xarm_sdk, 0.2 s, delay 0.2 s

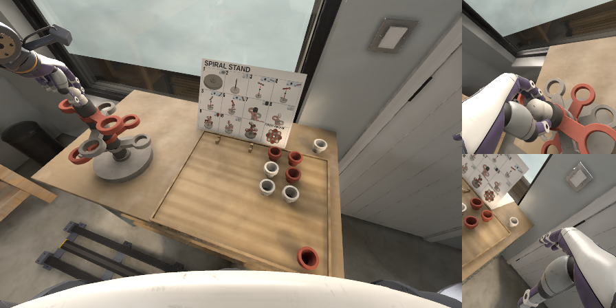R 304 -451 349, 0 0 -100, 100 0 0, 96, tips 15 -12 123, 21 106 124, 4 106 125, -13 107 122, -28 104 102. L 558 436 297, 1 -2 -100, -90 -43 0, 28, tips 16 -26 124, 23 -69 125, 6 -69 125, -10 -40 63, -21 -39 57. Base. Head 0 52. Camera 125 -1 594, 62 0 -79, 0 -100 0
right.set_servo_cartesian([304.1, -450.5, 348.8, -180.0, -0.1, 90.0])
right.set_gripper_position(850)
right.move_thumb(14.9, -12.0, 123.1)
right.move_index(21.1, 105.6, 124.2)
right.move_middle(3.9, 106.3, 125.3)
right.move_ring(-12.6, 106.7, 121.6)
right.move_little(-28.1, 104.4, 102.2)
left.set_servo_cartesian([557.6, 436.2, 296.9, 179.9, -1.5, -64.6])
left.set_gripper_position(250)
left.move_thumb(15.9, -25.5, 124.0)
left.move_index(23.5, -68.8, 125.0)
left.move_middle(5.8, -68.7, 124.7)
left.move_ring(-9.8, -40.4, 63.3)
left.move_little(-20.9, -39.3, 57.0)
base.move(0.0, 0.0, 0.0)
head.move(0.0, 52.0)

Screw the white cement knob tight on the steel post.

right.set_servo_cartesian([304.0, -450.1, 348.9, -180.0, 0.0, 90.0])
left.set_servo_cartesian([557.2, 437.3, 297.1, 181.3, -0.6, -116.5])
left.set_gripper_position(114)
left.move_thumb(16.0, -40.9, 120.0)
left.move_index(22.7, -59.2, 123.1)
left.move_middle(5.7, -61.1, 122.8)
left.move_ring(-9.8, -40.4, 58.7)
left.move_little(-21.0, -40.3, 54.2)
base.move(0.1, 0.1, 0.0)
